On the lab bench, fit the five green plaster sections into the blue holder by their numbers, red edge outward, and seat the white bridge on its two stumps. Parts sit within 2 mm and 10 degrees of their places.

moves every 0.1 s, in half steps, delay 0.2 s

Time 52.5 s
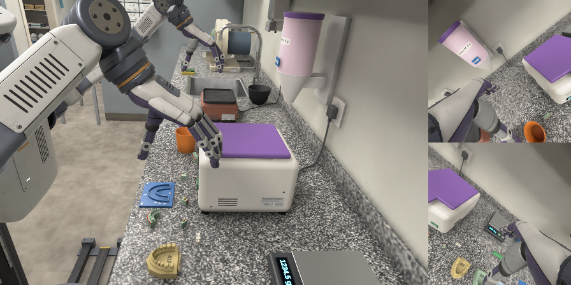C527 R487564351500600500600500505096t515488623i521606624m504606625r487607622l472604602e427556285 L494558481500600500400500495096t515512623i521394624m504394625r487393622l472396602e418557526

hold
Lm500502500
Li498500500m500519499r500511501l500502501
Li496500500m500544485r500542494l502524507
Li495500500m502555462r502563467l506554496
Lm502541456r503551448l507561468
Li498500500m502517469r502523457l505539455
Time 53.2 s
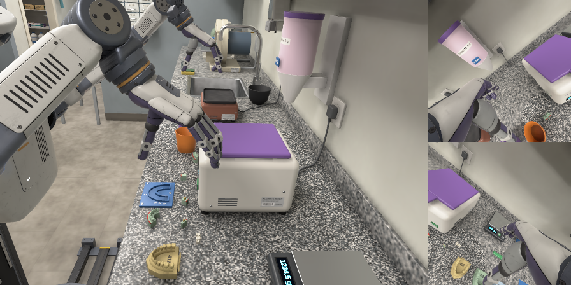C527 R487564351500600500600500505096t515488623i521606624m504606625r487607622l472604602e427556285 L494558481500600500400500495086t515512623i518395624m504428617r487423620l473411608e418557526

Ll501510465
Lm500501494l500499484
Lt500499500i500501500m500500496r500499495
Lt500488501i500511501m500500497l501500497
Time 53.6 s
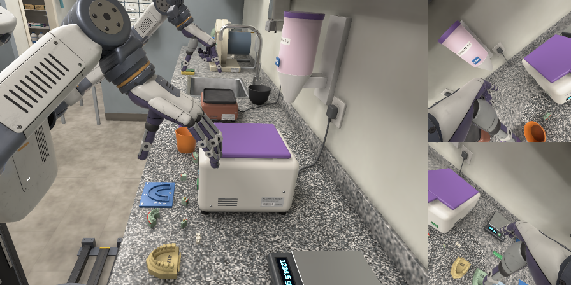C527 R487564351500600500600500505096t515488623i521606624m504606625r487607622l472604602e427556285 L494558481500600500400500495072t515512623i515395624m506456578r490460571l478461564e418557526

L498500498502500500500t500486501i500512501
L499504494504498501500t500485501i500515501r500500499
L499510487506496499500t500487500i500514500
L499520484506496499500t500487500i500513500
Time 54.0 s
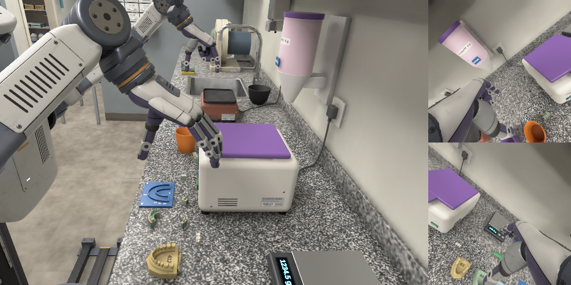C527 R487564351500600500600500505096t515488623i521606624m504606625r487607622l472604602e427556285 L493558481500600501400500495054t515500624i516406625m506456575r490459566l479461560e418557526

L498530481508496502500t500487500i500512500
L498544481508496502500t500488500i500512500
L498556481508494502500t500490500i500512500
L497568483508494502500t500491500i500505500
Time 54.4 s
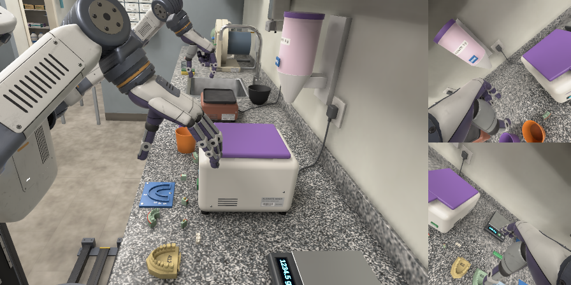C527 R487564351500600500600500505096t515488623i521606624m504606625r487607622l472604602e427556285 L493563478500600506400500492030t515485624i516423625m506456575r490460566l479461560e419557525

L497578483510496500500t500498500i500504500
L498588481510496500500t500497500i499503500e503522507
L498592481508494502500t500497499i500505499m500500499e505520503
L498592481508494502500t501485496i502515496m500500497r500500497l500500498
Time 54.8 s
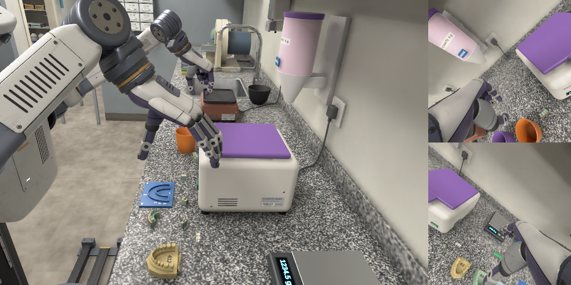C527 R487564351500600500600500505096t515488623i521606624m504606625r487607622l472604602e427556285 L493578475499599513401501489017t515476625i516431625m506456575r490460566l479461560e421561526

L498588481508496502500t500495499i500506499m500500499r500500499l500500499
L498582481508496502500t501489497i501510497m500500498r500500498l500500498
L496576481508496502500t499507502i498491502m500500502r500500501l500500501
L496570481510494502500
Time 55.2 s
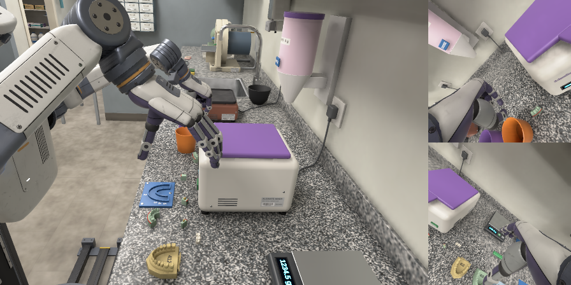C527 R487564351500600500600500505096t515488623i521606624m504606625r487607622l472604602e427556285 L492597471497598518401500485003t516467622i516441623m506456573r490460565l479461558e423566526

L498562481510494502500e524510484
L498558481508496502500r500500501e524510481
L498550481508496502500e522508484
L498544481508496502500
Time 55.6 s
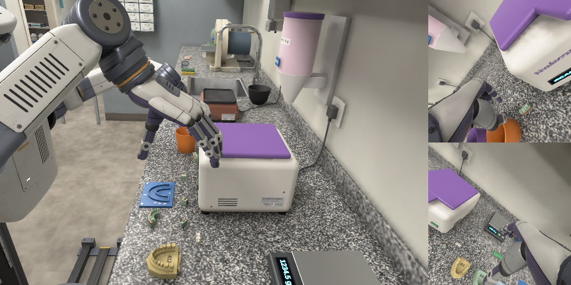C527 R487564351500600500600500505096t515488623i521606624m504606625r487607622l472604602e427556285 L491611467495597525402500481013t515473624i515434625m506456574r490460566l478461559e427570524

L498536481508494502500
L497530483508494502500
L499524484508496502500
L499516487506498501500
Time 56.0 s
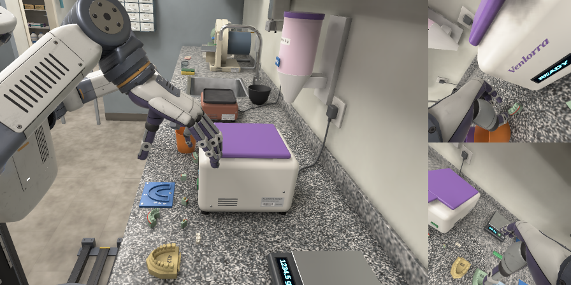C527 R487564351500600500600500505096t515488623i521606624m504606625r487607622l472604602e427556285 L491619464493595530403500478014t515473624i515434625m506456574r490460566l478461559e432571520

L500510492504498501500
L499506496
hold
hold
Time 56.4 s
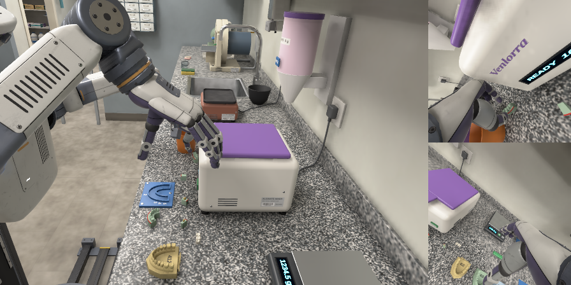C527 R487564351500600500600500505096t515488623i521606624m504606625r487607622l472604602e427556285 L491622461492594533403500476014t515473624i515434625m506456574r490460566l478461559e436572516

L500502502
L500506502
L499514504
L498522508
L498528510
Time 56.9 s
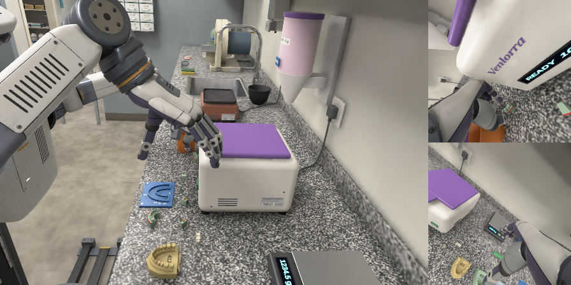C527 R487564351500600500600500505096t515488623i521606624m504606625r487607622l472604602e427556285 L490623461492594533403500476014t515473624i515434625m506456574r490460566l478461559e436573516

L498528510
L498522508
L499514506
L499508504
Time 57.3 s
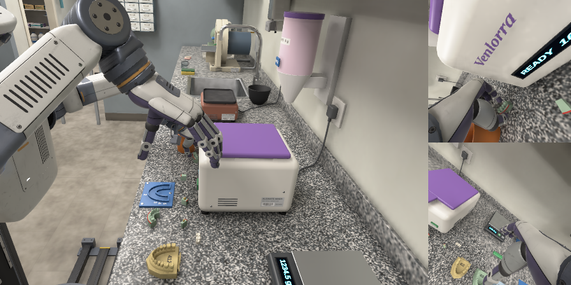C527 R487564351500600500600500505096t515488623i521606624m504606625r487607622l472604602e427556285 L490628463492594533403500476014t515473624i515434625m506456574r490460566l478461559e435575517

L500504502
hold
Lt500495500i500504500
hold
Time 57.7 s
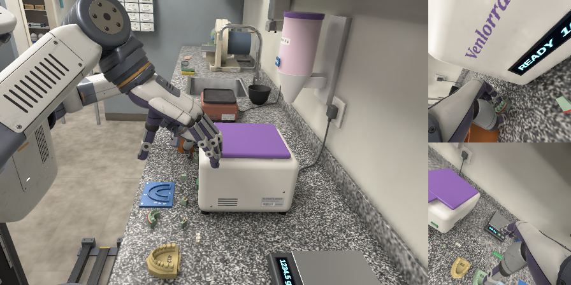C527 R487564351500600500600500505096t515488623i521606624m504606625r487607622l472604602e427556285 L490630464492594533403500476014t515473624i515434625m506456574r490460566l478461559e435577518

Lt500495500i500504500
Lt500496500i500504500
Lt500496500i500504500
Lt500501500i500501500
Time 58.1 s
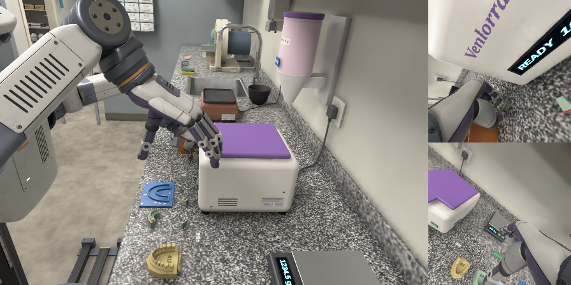C527 R487564351500600500600500505096t515488623i521606624m504606625r487607622l472604602e427556285 L490630464492594533403500476007t515468624i515437625m506456574r490460566l478461559e435577518

Lt501496499i501504499m500500499r500500499
Lt501492497i501508497m500500497r500500497l501500498
Lt501488496i501510496
L500496500m500500497r500500497l501499497
L500492500t501489497i502510497m500500497r500500497
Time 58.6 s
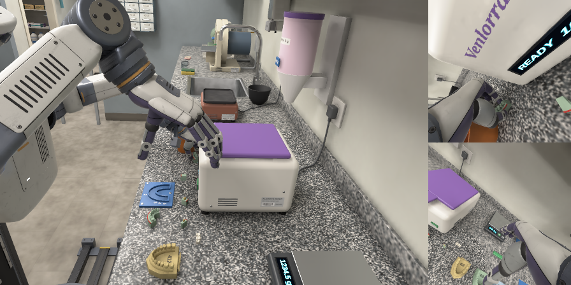C527 R487564351500600500600500505096t515488623i521606624m504606625r487607622l472604602e427556285 L490630464492594533403500476004t515467624i516439625m506456573r490460564l479461558e435577518

L500482500m500500497r500500497l501500498
L500474500m500500497r500500497l500500498
L500470500e499480496
L500470500t501490497m500500497r500499497l500500498
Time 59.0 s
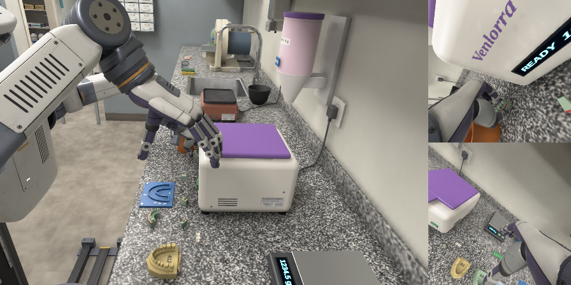C527 R487564351500600500600500505096t515488623i521606624m504606625r487607622l472604602e427556285 L490628464492594533403500476004t515466624i516439625m506456569r490460561l479460555e435576518

L500478498
L500484500m500500497r500499498l500499498
hold
L500498500m500500497r500499498l500499498
